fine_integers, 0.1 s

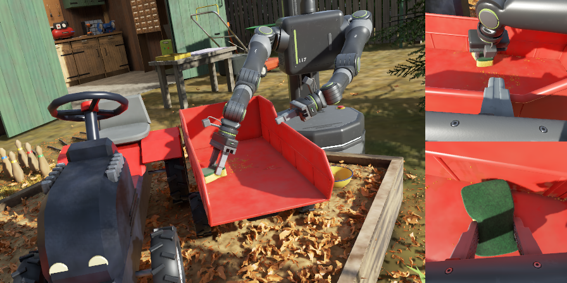R 710 -551 193, 21 -46 -86, -92 -39 -1, 45. L 636 -298 309, 13 -95 -29, -99 -14 0, 0. Camera 1892 -541 687, -95 0 -32, 5 99 -15
70994,-55082,19306,23211,-15434,6427,4540,63601,-29826,30913,15366,-13439,11441,0

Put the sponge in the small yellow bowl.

69144,-55602,19022,21610,-17202,5722,4403,63546,-29722,30267,15475,-13458,11319,0
